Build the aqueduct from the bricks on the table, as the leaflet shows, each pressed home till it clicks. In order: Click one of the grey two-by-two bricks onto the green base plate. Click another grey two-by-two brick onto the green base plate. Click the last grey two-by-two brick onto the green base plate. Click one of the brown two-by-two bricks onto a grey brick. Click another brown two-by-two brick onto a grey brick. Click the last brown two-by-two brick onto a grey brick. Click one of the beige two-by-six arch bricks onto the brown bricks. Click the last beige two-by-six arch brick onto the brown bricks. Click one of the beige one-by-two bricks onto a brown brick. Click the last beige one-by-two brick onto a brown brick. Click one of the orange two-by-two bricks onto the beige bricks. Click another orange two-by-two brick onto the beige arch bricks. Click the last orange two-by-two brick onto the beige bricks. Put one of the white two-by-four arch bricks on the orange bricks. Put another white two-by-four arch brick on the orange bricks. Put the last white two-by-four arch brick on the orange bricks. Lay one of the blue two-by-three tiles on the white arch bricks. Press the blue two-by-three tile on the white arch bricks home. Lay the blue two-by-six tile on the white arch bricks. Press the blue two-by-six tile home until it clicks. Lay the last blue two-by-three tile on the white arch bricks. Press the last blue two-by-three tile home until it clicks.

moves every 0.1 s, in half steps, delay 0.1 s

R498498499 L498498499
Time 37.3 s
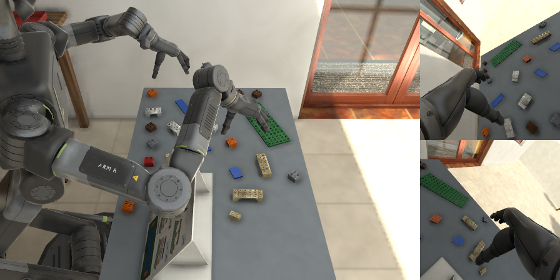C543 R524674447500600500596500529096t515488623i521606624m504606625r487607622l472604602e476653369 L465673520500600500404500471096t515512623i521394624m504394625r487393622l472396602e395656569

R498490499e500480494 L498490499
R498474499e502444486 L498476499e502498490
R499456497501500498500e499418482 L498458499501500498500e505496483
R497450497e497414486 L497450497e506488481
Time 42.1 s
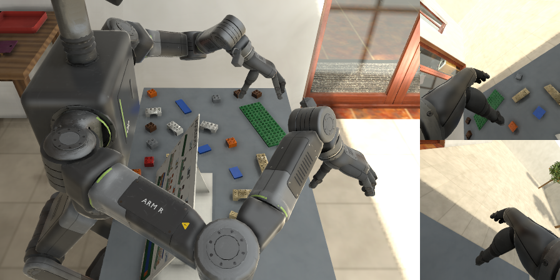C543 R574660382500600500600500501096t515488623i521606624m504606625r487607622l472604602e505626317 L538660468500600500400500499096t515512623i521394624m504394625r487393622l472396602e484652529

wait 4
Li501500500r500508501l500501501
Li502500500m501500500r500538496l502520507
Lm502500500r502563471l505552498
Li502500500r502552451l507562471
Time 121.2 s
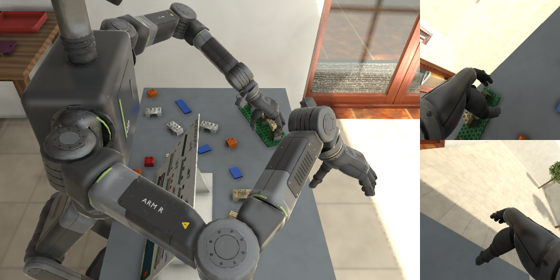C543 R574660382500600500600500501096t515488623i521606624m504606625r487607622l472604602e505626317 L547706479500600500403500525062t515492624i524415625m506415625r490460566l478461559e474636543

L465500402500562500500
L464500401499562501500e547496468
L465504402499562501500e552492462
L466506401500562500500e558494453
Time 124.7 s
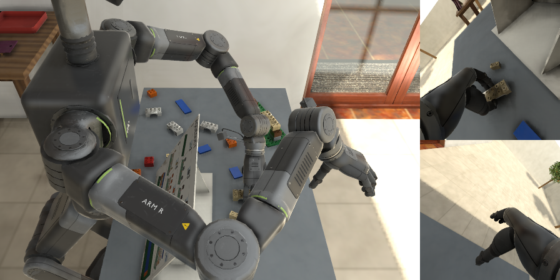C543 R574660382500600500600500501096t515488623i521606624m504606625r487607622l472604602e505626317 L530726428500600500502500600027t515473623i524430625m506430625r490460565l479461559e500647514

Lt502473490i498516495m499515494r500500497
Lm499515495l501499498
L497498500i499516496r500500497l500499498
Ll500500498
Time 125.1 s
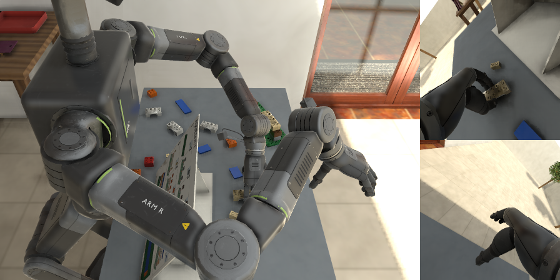C543 R574660382500600500600500501096t515488623i521606624m504606625r487607622l472604602e505626317 L530726428500600500502500600026t515472624i523431625m506431624r490460561l479461556e500647514

L497500500r500499497l500500498
hold
Lt503472489r500499498l500499498
hold
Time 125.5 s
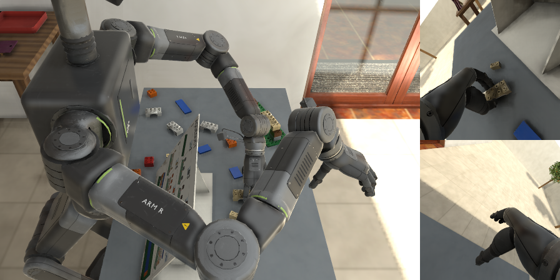C543 R574660382500600500600500501096t515488623i521606624m504606625r487607622l472604602e505626317 L530726428500600500502500600026t515472624i524431625m506431625r490459558l479460553e500647514

hold
Lr500499499l502502502
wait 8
L499472501
L500446506500498500500e504464516
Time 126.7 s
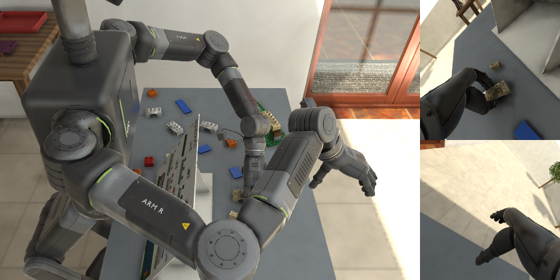C543 R574660382500600500600500501096t515488623i521606624m504606625r487607622l472604602e505626317 L530726428500600500502500600026t515472624i524431625m506431625r490458557l480461553e500647514

L507438538500478500500
L511452574500456500500
L514466596500446500500
L515476603500444500500
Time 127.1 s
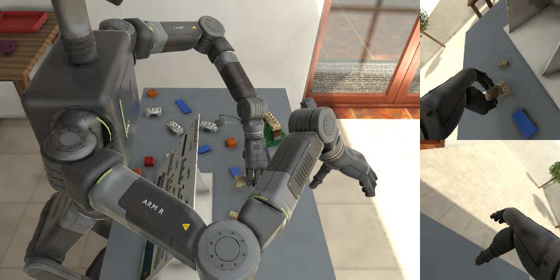C543 R574660382500600500600500501096t515488623i521606624m504606625r487607622l472604602e505626317 L531715438500600500481500598026t515472624i524431625m506431625r490458557l480461553e496639523

L518480606500444500500
L518482603500444500500
L517482602501444501500e436482552
L517482602501442501500e438484545
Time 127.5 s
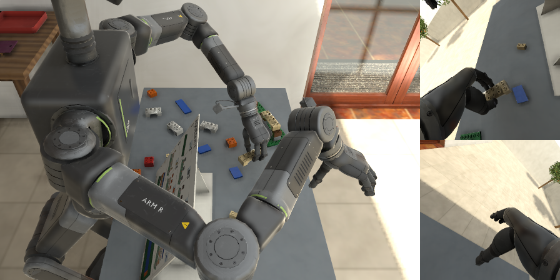C543 R574660382500600500600500501096t515488623i521606624m504606625r487607622l472604602e505626317 L536711463500600500439500579026t515472624i524431625m506431625r490458557l480461553e479633541

L517484602500444500500e439488538
L517486602500444500500e442490532
L517484605503444500500e448488527
L518484603503444500500e455486523
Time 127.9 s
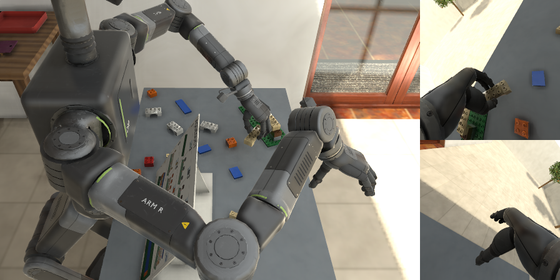C543 R574660382500600500600500501096t515488623i521606624m504606625r487607622l472604602e505626317 L539708485499600500412499548026t515472624i524431625m506431625r490458557l480461553e466630548

L518486603500442500500
L517486602500444500500
L517486605503444500500
L517488605503444500500
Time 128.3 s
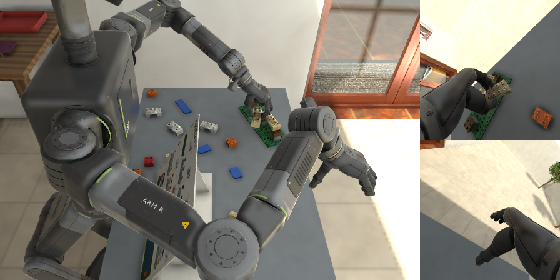C543 R574660382500600500600500501096t515488623i521606624m504606625r487607622l472604602e505626317 L543706508499600500400499508026t515472624i524431625m506431625r490458557l480461553e458628551

L518490603500444500500
L517496599500446500500
L511514576501454499500
L507530547503466500500
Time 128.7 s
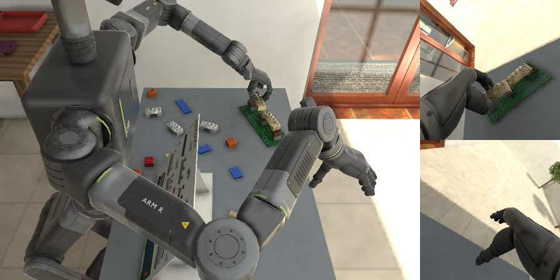C543 R574660382500600500600500501096t515488623i521606624m504606625r487607622l472604602e505626317 L547706528499600500405499469026t515472624i524431625m506431625r490458557l480461553e456628552

L503538520
L501532504500496500500
L497520500
L497504497501500499500
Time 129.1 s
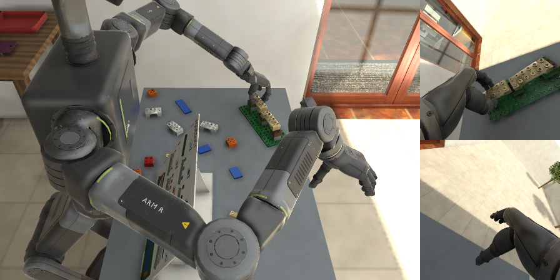C543 R574660382500600500600500501096t515488623i521606624m504606625r487607622l472604602e505626317 L547713532499600500407499462026t515472624i524431625m506431625r490458557l480461553e458631551

hold
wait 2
L499498499
hold
L497496497
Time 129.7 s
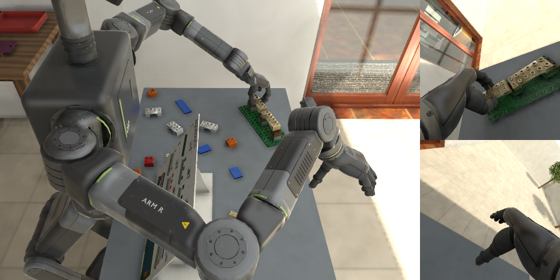C543 R574660382500600500600500501096t515488623i521606624m504606625r487607622l472604602e505626317 L547713531499600500407499462026t515472624i524431625m506431625r490458557l480461553e458631551

hold
hold
hold
hold
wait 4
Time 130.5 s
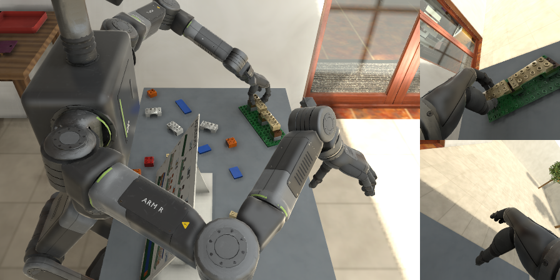C543 R574660382500600500600500501096t515488623i521606624m504606625r487607622l472604602e505626317 L547713531499600500407499462026t515472624i524431625m506431625r490458557l480461553e458631551

L497496497
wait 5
L500498494e507494499
L501498493499500499500
L504498493
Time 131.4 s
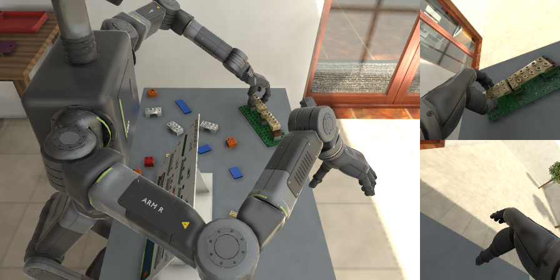C543 R574660382500600500600500501096t515488623i521606624m504606625r487607622l472604602e505626317 L547713531499600500407499462026t515472624i524431625m506431625r490458557l480461553e459630550

L503500494499500499500
hold
L499498496
L497500497
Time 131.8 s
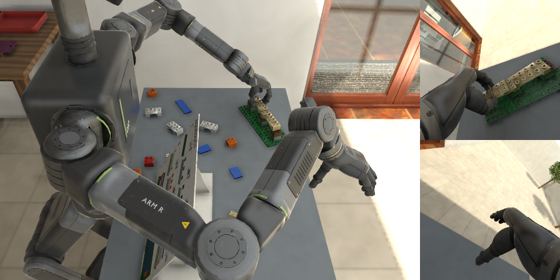C543 R574660382500600500600500501096t515488623i521606624m504606625r487607622l472604602e505626317 L548714530500600499407500462026t515472624i524431625m506431625r490458557l480461553e460631550

L497502497
L499506499
L499508499
L499510499
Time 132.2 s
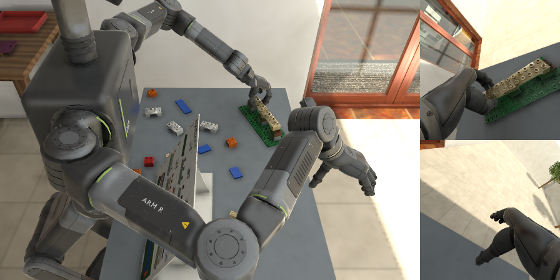C543 R574660382500600500600500501096t515488623i521606624m504606625r487607622l472604602e505626317 L548715530500600499407500462026t515472624i524431625m506431625r490458557l480461553e460631550

L497512497
hold
L497510500
hold
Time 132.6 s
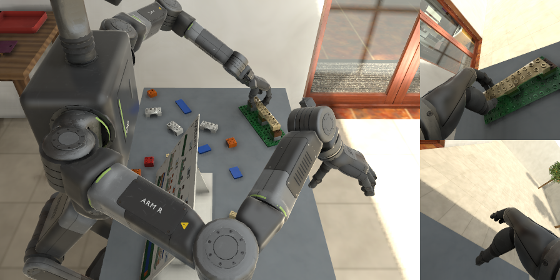C543 R574660382500600500600500501096t515488623i521606624m504606625r487607622l472604602e505626317 L548715530500600499407500462026t515472624i524431625m506431625r490458557l480461553e460632550

hold
L499500499t502479493i499511497m500511496l500501501
L499496499t501493498i500504499m500504499l500500501
L499496499t500501500i500499500m500499500l500499500
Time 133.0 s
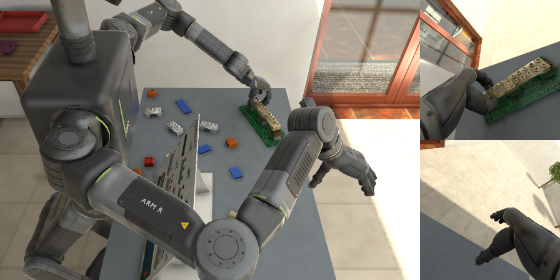C543 R574660382500600500600500501096t515488623i521606624m504606625r487607622l472604602e505626317 L548715530500600499407500462026t515472624i524431625m507431625r490458557l479462554e460632550

L497496497t500501500l500499500
Lt500501500i500498500m500498500
Lt500502500i500498500m500498500
Lt500507500i500494500m500494500r500501502l501500501
Lt500512500i500490500m500489500r500501504l500500503
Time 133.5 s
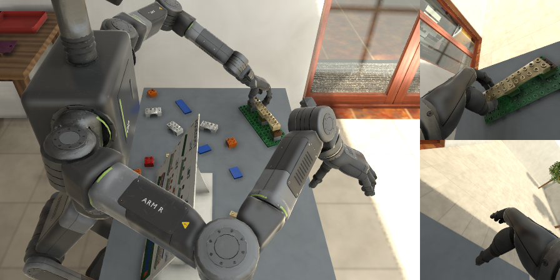C543 R574660382500600500600500501096t515488623i521606624m504606625r487607622l472604602e505626317 L548715530500600499407500462033t515476624i524428625m506428625r490458557l479461554e460631550

Lt500515500i500487500m500486500l500500503
L499494499i500491500m500492500r500501506l500500503
L499478499l500500503
L499460499r500500504
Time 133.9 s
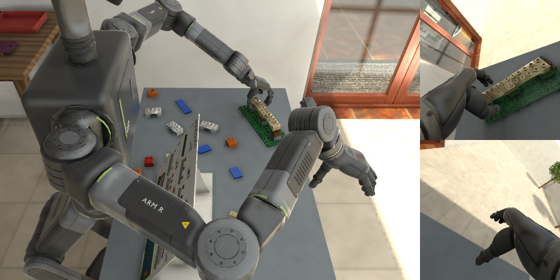C543 R574660382500600500600500501096t515488623i521606624m504606625r487607622l472604602e505626317 L548715530500600499407500462059t515490624i524416625m507415625r491460561l479461557e460631550

L499452499t500501501
L497454500
L497470497
Lr499500501
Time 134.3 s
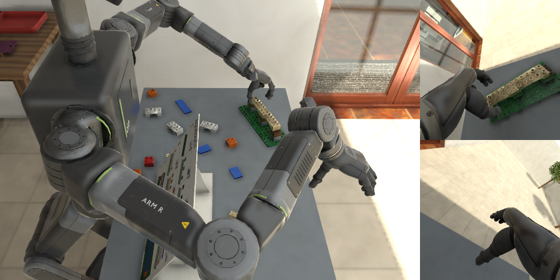C543 R574660382500600500600500501096t515488623i521606624m504606625r487607622l472604602e505626317 L548707530500600499407500462062t515492624i524415625m507415625r491460565l478461559e458629551

hold
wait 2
Li499500500
Lt500502500i498497501m499505499
Lt500508500i496490501m498521490
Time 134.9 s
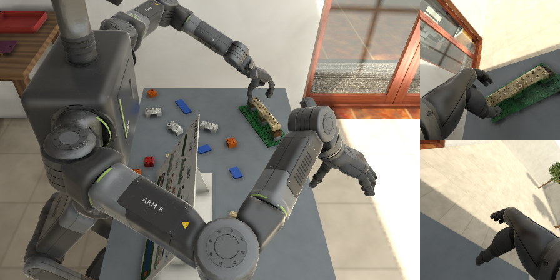C543 R574660382500600500600500501096t515488623i521606624m504606625r487607622l472604602e505626317 L548706530500600499407500462062t515492625i524414625m506415625r490460566l478461559e457628551

Lt500515500i494485500m499534472
Lt500517498i494485497m501533458
Li495491497m503519466
hold
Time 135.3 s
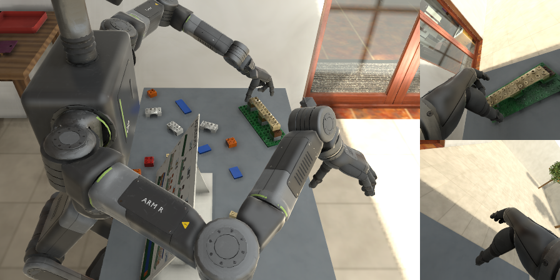C543 R574660382500600500600500501096t515488623i521606624m504606625r487607622l472604602e505626317 L548706530500600499407500462068t515509624i517397625m506454589r490460566l478461559e457628551

Lm500502493
Li500499500m500500495
hold
L499496496500504500500t500492501i500510502
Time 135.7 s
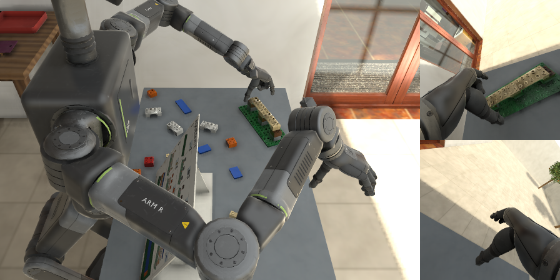C543 R574660382500600500600500501096t515488623i521606624m504606625r487607622l472604602e505626317 L548706530500600499407500462071t515512623i515394623m506457576r490460566l478461559e457628551

L496492484500526500500t501487502i500516502
L492486469500548500500t501484501i500516501
L486488452500560500500i500508500
L483494441500562500500t500491500i500507500m500500499r500500499
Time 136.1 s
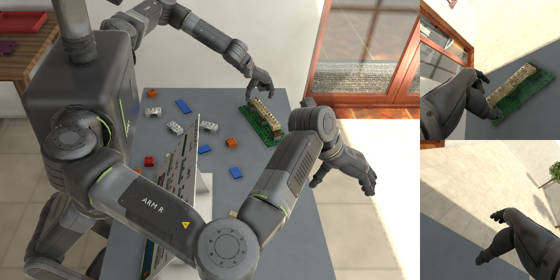C543 R574660382500600500600500501096t515488623i521606624m504606625r487607622l472604602e505626317 L547704525499600499401499485048t516497625i515411625m506457575r490460566l478461559e456627552

L480498432500562500500t500498500i500502500r501500500
L482500428500562500500t500493500i500506500
L482502425500564500500t499500500i499500500
L480502426499564499500i500499500e520498494
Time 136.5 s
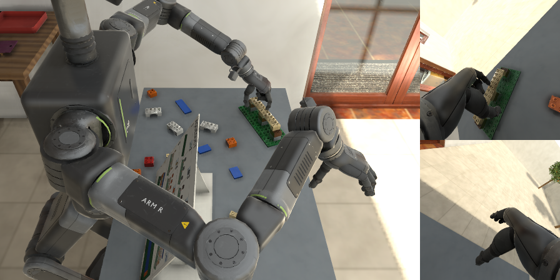C543 R574660382500600500600500501096t515488623i521606624m504606625r487607622l472604602e505626317 L544705511499600500405499530038t516490625i515417625m506457574r491460566l478461559e456627552

L480504426499562499500i500498500r499500500
L482504428500562500500t500501500
L479504428500562500500
L479504428500562500500
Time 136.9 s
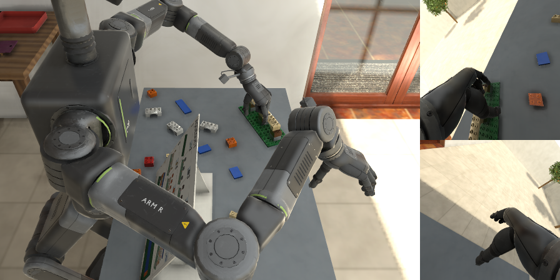C543 R574660382500600500600500501096t515488623i521606624m504606625r487607622l472604602e505626317 L540706496499600500428500569041t515492625i515415625m506457574r490460566l478461559e461628550

L480506426500562500500
L480504426500562500500
L480504426500562500500
L482504428500562500500e554518466
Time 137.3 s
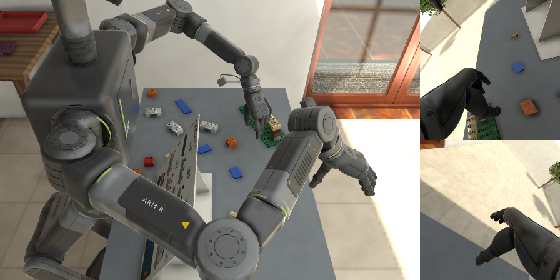C543 R574660382500600500600500501096t515488623i521606624m504606625r487607622l472604602e505626317 L536708479499600500470500596041t515492625i515415625m506457574r490460566l478461559e472633544

L480506426500564500500e561516459
L482506428500564500500e561518453
L480506429500562500500e561518448
L480504426500562500500
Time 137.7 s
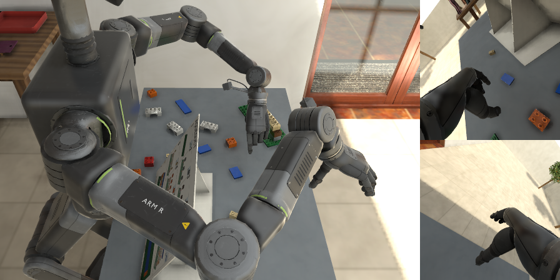C543 R574660382500600500600500501096t515488623i521606624m504606625r487607622l472604602e505626317 L533709466499600500511500599041t515492625i515415625m506457574r490460566l478461559e482636538

L482506428500562500500
L482506428500560500500
L480506426500560500500
L480506429500562500500
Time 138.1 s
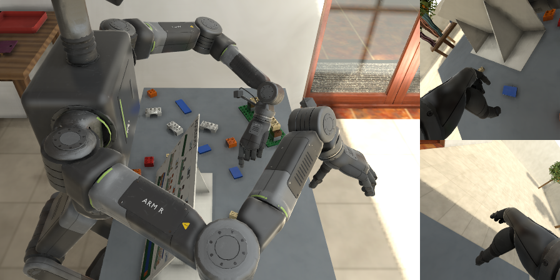C543 R574660382500600500600500501096t515488623i521606624m504606625r487607622l472604602e505626317 L529711448499600500558500581041t515492625i515415625m506457574r490460566l478461559e497641521

L480506429500562500500e553508411
L480508429500562500500e548504407
L482508428500562500500
L480508429500562500500
